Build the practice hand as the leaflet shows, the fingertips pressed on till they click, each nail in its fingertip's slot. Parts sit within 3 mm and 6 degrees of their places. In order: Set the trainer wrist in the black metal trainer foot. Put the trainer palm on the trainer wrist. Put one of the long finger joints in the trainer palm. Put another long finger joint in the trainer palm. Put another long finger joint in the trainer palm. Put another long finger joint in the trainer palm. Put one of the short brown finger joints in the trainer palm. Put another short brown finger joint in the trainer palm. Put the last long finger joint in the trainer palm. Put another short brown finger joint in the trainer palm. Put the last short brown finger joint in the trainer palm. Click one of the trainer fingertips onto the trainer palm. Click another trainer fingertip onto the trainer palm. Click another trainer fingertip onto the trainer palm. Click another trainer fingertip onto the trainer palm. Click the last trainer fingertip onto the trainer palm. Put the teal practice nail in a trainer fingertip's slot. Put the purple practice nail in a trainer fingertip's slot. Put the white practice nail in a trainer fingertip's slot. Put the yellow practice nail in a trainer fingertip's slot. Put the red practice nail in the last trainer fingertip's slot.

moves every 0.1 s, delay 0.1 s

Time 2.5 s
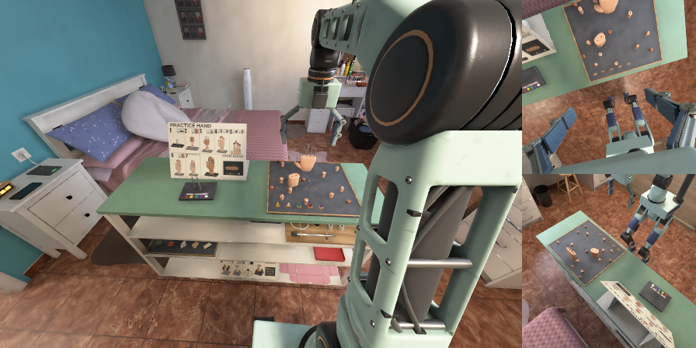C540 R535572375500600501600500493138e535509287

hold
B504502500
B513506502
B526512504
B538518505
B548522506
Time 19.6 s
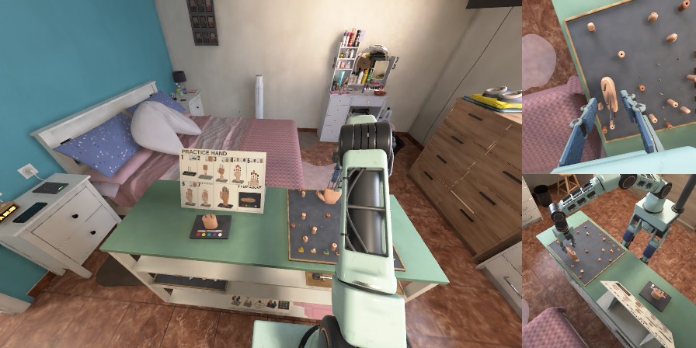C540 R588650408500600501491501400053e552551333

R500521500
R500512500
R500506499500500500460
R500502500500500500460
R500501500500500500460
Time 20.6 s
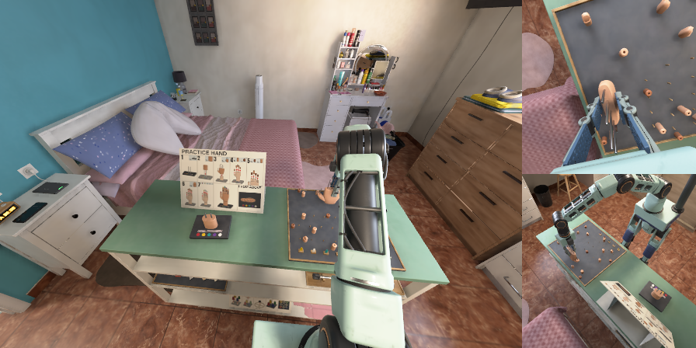C540 R588657408500600501491501400030e552554334

R500486500
R500480500
R500475500
R500470501
R498468500
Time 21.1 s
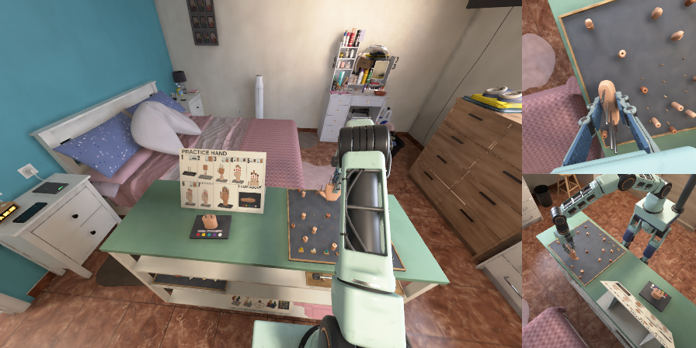C540 R588647407500600501491501400030e552549332

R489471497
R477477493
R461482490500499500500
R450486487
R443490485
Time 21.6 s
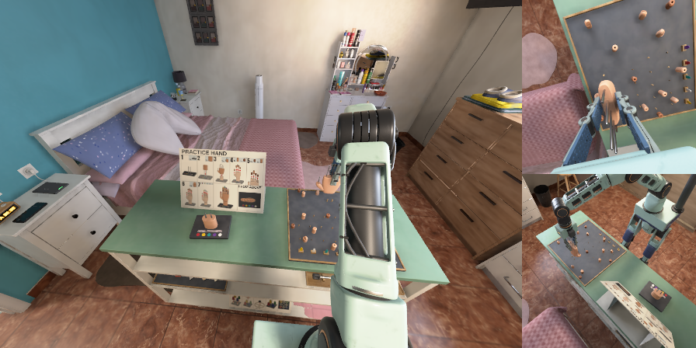C540 R572634403500600501492501400030e542536325

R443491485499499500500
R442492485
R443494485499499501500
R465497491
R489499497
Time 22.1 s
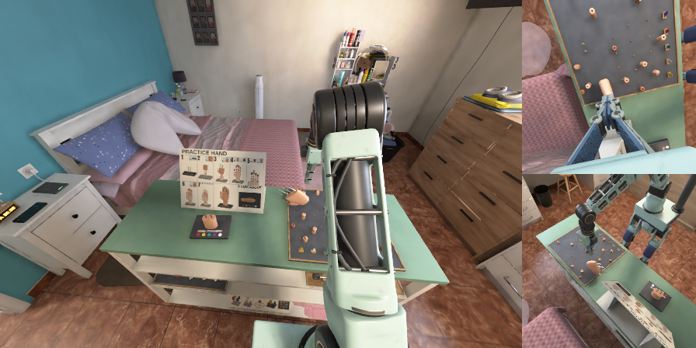C540 R544630396500600501494501400000e529527316

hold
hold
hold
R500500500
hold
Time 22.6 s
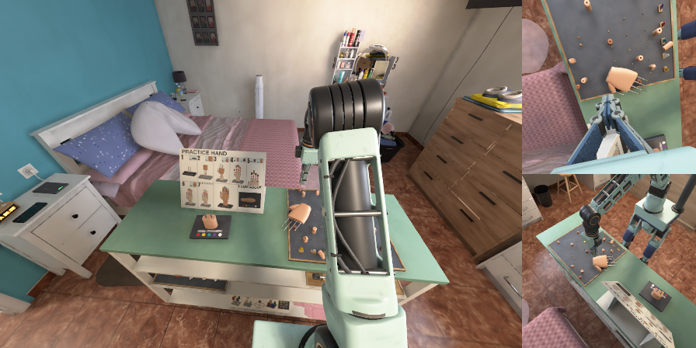C540 R544630396499600500494500400000e529527316

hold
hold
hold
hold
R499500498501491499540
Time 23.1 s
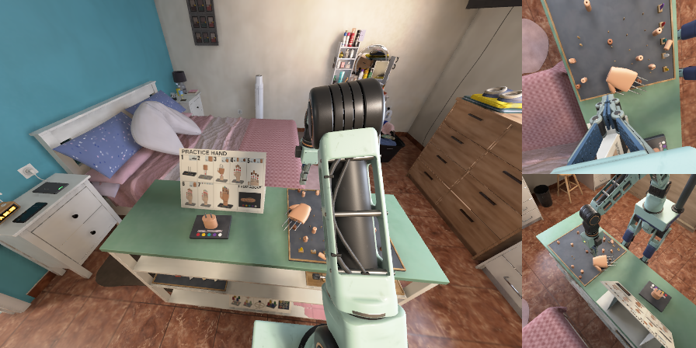C540 R544630396499600500494500400000e529527316

R497500495501482498540
R496500492501473497540
R494500491501465496540
R494500490501462495540
R494500490501462495540
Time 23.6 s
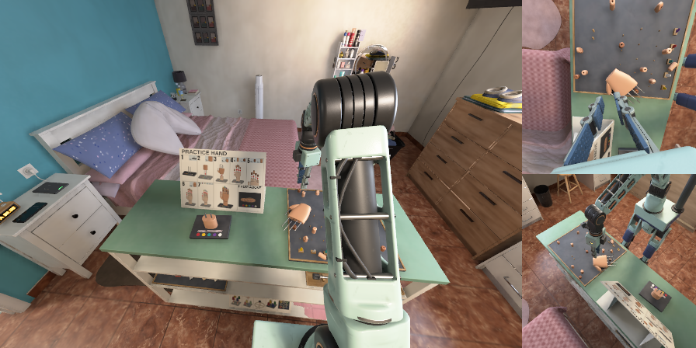C540 R541630392504600504540502408039e529522311

R494500490500463495533
R495499491499463494500
R494500491498462494500
R494500490498463494500
R495500490498463493500
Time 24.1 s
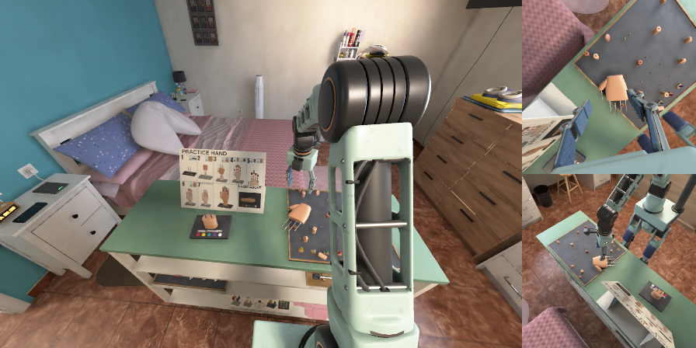C540 R538630387511599509591494458079e530517304

R495500490497463493500
R494500490496463493500
R494500490496464492500
R494499490496464492500
R493500491495463491500
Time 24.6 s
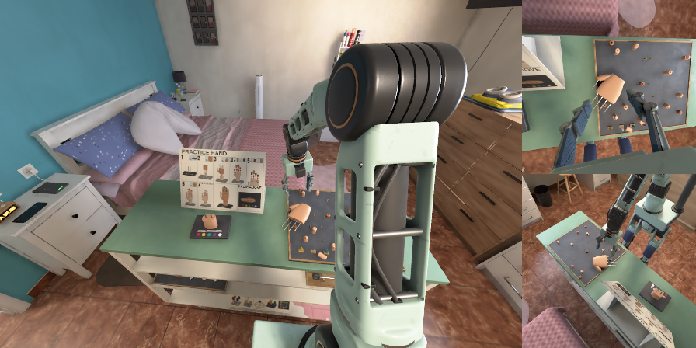C540 R535630381518597514594479528079e530514298

R494500491494463491500
R494500490494464491500
R495500490493464490500
R495500490493464490500
R494500490493465490500
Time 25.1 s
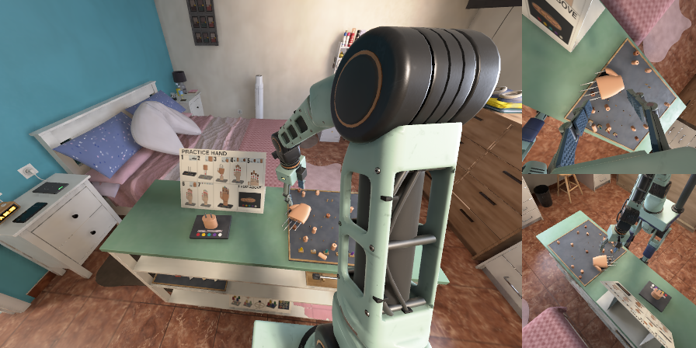C540 R532630376525595518548472583079e530512294

R494500490492465490500
R494500490491465489500
R494500491491465488500
R494500490491465488500
R494500490490466488500
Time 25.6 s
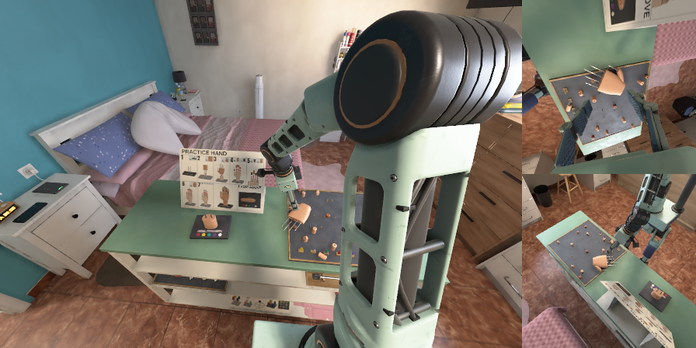C540 R529630371531592523479483596079e529510291

R494500490489465488500
R495502491490466487500
R496507491491471486500
R496512493493476486500
R498520497499486488500
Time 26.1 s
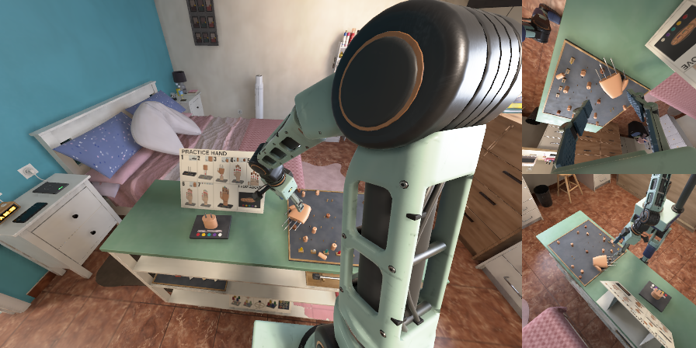C540 R526632365539588528426512567079e527510291

R500529498504495489500
R501539500508499487500
R501545501511500486500
R500544500511500487500
R501537500509500488500
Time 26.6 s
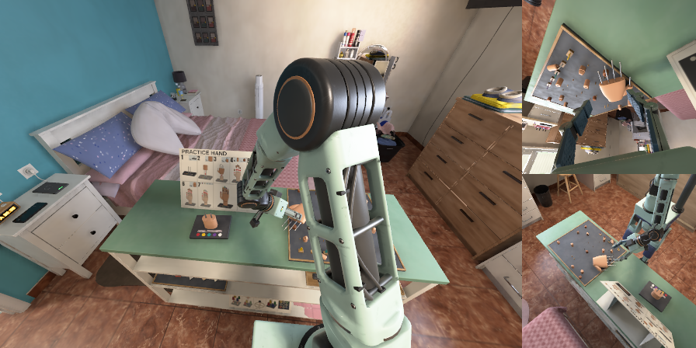C540 R526652365556572541425523562079e509525309

R501525500507500492500
R501516500504500495500
R500507500
hold
hold
